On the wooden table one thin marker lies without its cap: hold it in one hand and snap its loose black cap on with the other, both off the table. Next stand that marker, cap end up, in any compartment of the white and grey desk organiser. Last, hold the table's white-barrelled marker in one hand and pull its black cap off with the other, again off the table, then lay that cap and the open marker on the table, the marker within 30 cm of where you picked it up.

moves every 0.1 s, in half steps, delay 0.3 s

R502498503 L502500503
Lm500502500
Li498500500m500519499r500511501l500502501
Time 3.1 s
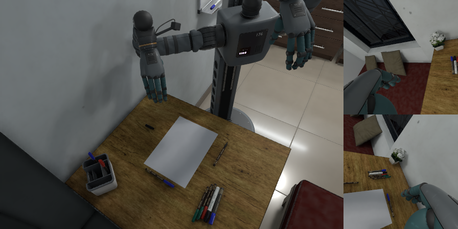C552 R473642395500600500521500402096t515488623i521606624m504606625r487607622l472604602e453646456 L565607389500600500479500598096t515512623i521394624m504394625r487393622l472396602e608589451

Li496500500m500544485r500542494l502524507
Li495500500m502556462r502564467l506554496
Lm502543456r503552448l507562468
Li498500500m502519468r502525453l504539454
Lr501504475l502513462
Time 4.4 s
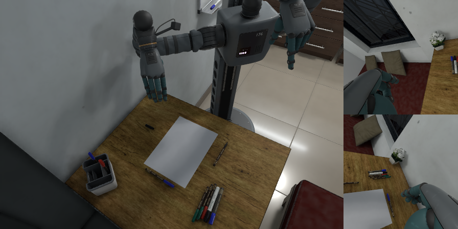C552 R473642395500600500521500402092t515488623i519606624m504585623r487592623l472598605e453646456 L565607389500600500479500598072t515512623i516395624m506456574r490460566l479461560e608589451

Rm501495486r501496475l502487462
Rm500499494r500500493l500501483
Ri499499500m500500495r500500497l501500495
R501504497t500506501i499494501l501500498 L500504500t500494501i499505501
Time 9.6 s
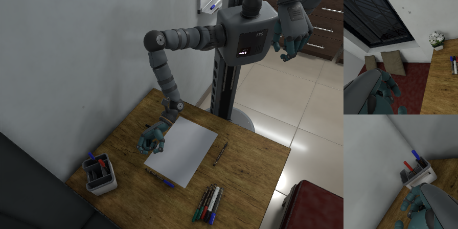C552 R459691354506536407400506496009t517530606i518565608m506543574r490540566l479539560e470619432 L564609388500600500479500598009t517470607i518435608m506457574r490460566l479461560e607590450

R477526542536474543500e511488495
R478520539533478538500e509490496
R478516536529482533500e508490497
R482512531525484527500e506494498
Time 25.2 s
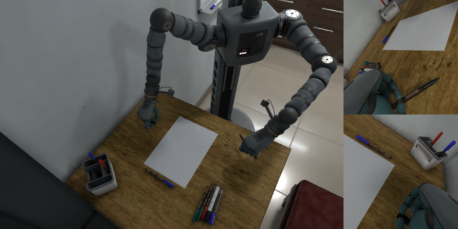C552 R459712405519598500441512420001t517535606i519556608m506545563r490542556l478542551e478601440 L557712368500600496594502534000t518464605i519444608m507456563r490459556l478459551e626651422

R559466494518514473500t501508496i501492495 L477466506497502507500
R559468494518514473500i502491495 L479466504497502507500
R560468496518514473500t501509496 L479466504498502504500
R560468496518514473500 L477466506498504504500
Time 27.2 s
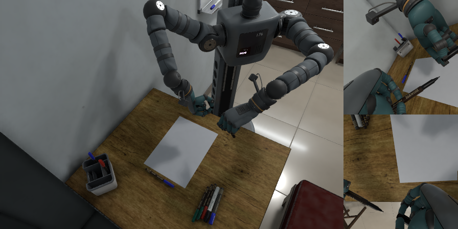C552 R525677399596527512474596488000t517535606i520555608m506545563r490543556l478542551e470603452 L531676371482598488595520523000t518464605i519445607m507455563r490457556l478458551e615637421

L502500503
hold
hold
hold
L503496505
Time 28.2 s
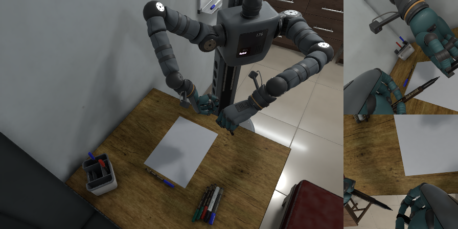C552 R527676399596524511477597490000t517535606i520555608m506545563r490543556l478542551e470604452 L531674372481597488595521522000t518464605i519445607m507455563r490457556l478458551e616636421

R506498491
R505496489 L502498503
R506496487
R507498486 Lt500494498
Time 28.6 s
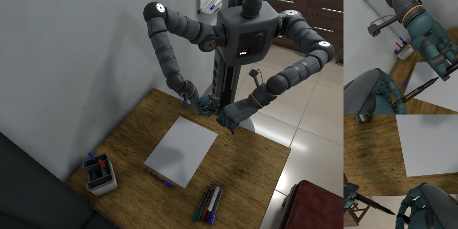C552 R527676396596524511477597490000t517535606i520555608m506545563r490543556l478542551e470604450 L531674372482598489595520523000t518464605i519445607m507455563r490457556l478458551e616636421

R506496484
R506496484
R507496481t502508496i501491494
R507496481
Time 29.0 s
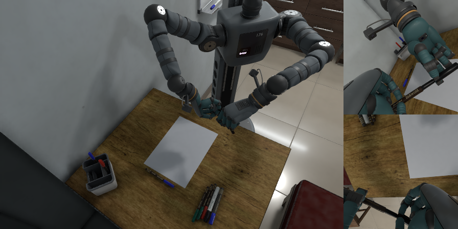C552 R528675393596524511477597490000t517535606i520555608m506545563r490543556l478542551e471605447 L531674372482598488595520523000t518464606i519445607m507455563r490457556l478458551e616636421

R506496484
R506496487 Lt503492497
hold
hold
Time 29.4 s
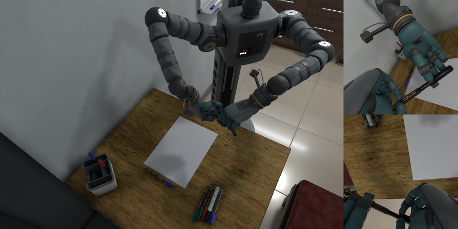C552 R530675389596524511477597490000t517535606i519555608m506545563r490543556l478542551e472606443 L532674372482598488595520523000t516465606i519445607m507455563r490457556l478458551e616636421

hold
R502498503t501505498i501494496
Lt502490495i502510493
Rt501507497i502492495 Lt502484491i503515489l500500501
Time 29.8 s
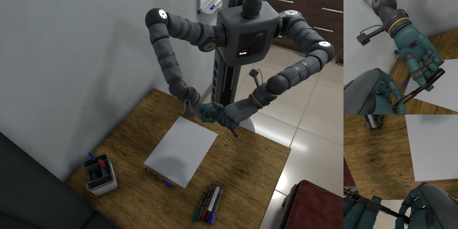C552 R530675387596524511477597490000t518535606i519555608m506545563r490543556l478542551e472606443 L531674372482598489595520522000t517465606i519445607m507455563r490457556l478458551e616636421

Li503516488
Rt501508497i502491495 Lt502483491i502517488
Ri501491494
hold
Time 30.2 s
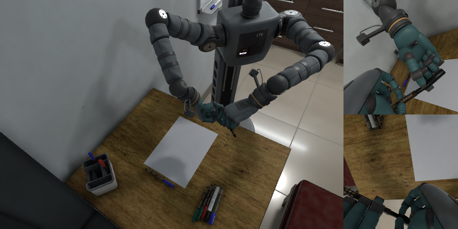C552 R530675387596524511477597490000t519535606i520555608m506545563r490543556l478542551e472606443 L531674372482598489595520523000t518464606i520445607m507455563r490457556l478458551e616636421

hold
Rt500506498i501493496
Rt500502499i501498499 Lt502485492i503515488
Rt500499500i500501500 Lt502486493i503514489
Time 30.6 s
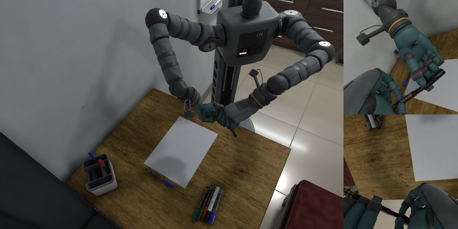C552 R530675387596524511477597490000t519535606i519555608m506545563r490543556l478542551e472606443 L531674372482598489595520523000t518464606i519445608m507455563r490457556l478458551e616636421

Ri500501500 Lt502487494i503514490
Rt500498500i500502499 Lt502488494
Rt500497501i500502500 Li503513491
Rt500494500i499507500m500500502r500499501l500499501
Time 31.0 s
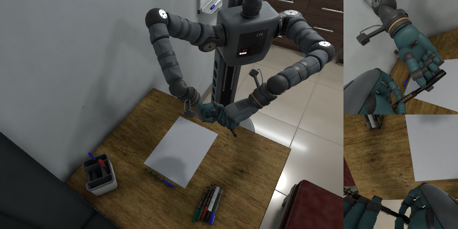C552 R530675387596524511477597490002t519534607i519557608m506545563r490543556l478542551e472606443 L531674372482598489595520522000t518464606i519445608m507455563r490457556l478458551e616636421

Rt499492500i498512500m500499506r500499502
Rt499495499i498512499m500500506r500498506l501498505
Ri499505500m500500506r500499504l501499504
Rm500500506r500497505l501499506
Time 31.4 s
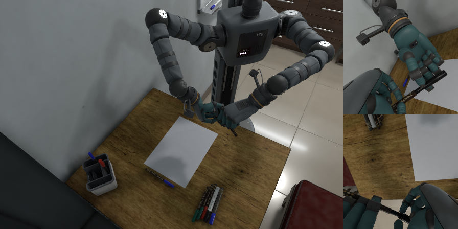C552 R530675387596524511477597490011t518528607i518563608m506544565r490542557l478541551e472606443 L531674372482598489595520523000t518464606i519445608m507455563r490457556l478458551e616636421

Ri500498500r500498503 Lt501489494i503512491
Rr500499503l500499504 L502500503499500503500
R501500504499500496500i500499500r500500502l500500502 L502500503499500506500
R502500506499500491500l500500501 L503498505498502508500
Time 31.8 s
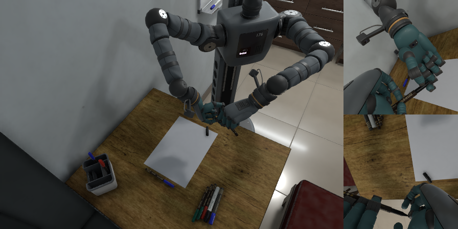C552 R530675387596524511477597490015t518526606i517569608m506544573r490539563l479540557e472606443 L531674372482598489595520523000t518464606i519445608m507455563r490457556l478458551e616636421

R501500509500500486500r500501501e483522497 L503498505497502514500t501489495
R502500511503498479500r500501501e479532497 L503500505494502521500
R503502512503498472500r500501501e468550499 L504502507493504529500
R502502513502500467500e463560503 L504502507493506533500
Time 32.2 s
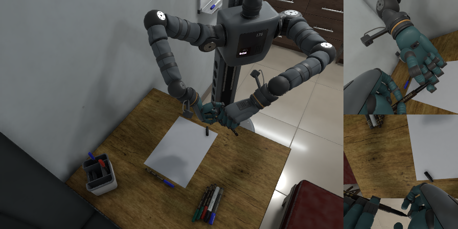C552 R530675388598516511485598490015t518526606i517568608m506544574r490540565l478539559e470609443 L531674372473595487593529521000t518464606i519445607m507455563r490457556l478458551e619638421

R503502515504500466500 L504502507492506534500
R502502518506498465500 L504502509492506534500
R502502518507498464500 L506502508493506536500
R501502516507498467500 L504502507493504536500
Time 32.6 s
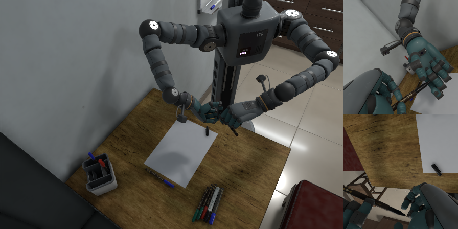C552 R530674391599494512507599493015t518526606i517568608m506544574r490540566l478539559e462620444 L531674373453587484585549516000t518464606i519445607m507455563r490457556l478458551e627650423

R501502519508496468500 L503502505493504533500
R501502519509498470500e492548498 L503502505492504532500
R499502517508498476500 L503502505494504528500
R499500513506498479500 L503502505496502522500
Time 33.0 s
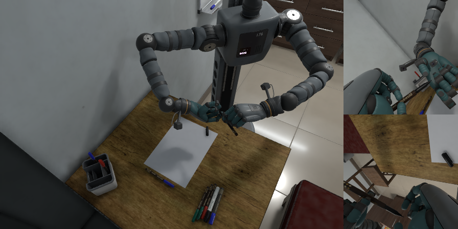C552 R530674394593465513536593500015t518526606i517568608m506544574r490540566l479539559e457634445 L531674374429568481568573509000t518464606i519445607m507455563r490457556l478458551e629668427

R501498509504500488500
hold
L502498503
hold
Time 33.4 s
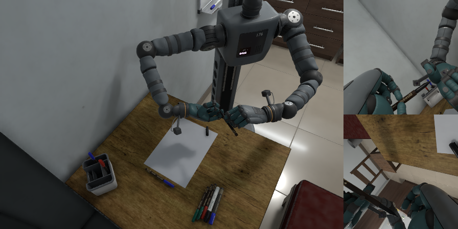C552 R530674395587453511547588504015t518526606i517568608m506544574r490540566l479539559e457640445 L531674374421558480558581506000t518464606i519445607m507455563r490457556l478458551e626678431

hold
hold
R500498507
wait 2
R502496506
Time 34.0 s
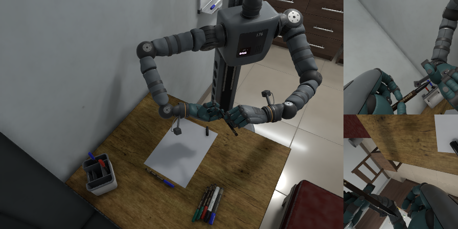C552 R530674395588453512547588504015t518526606i517568608m506544574r490540566l479539559e457640445 L531674374421558480558581506000t518464606i519445607m507455563r490457556l478458551e626678430

hold
hold
R501498504t500501500 L518496495
Rt500504499i501496499 L535494484
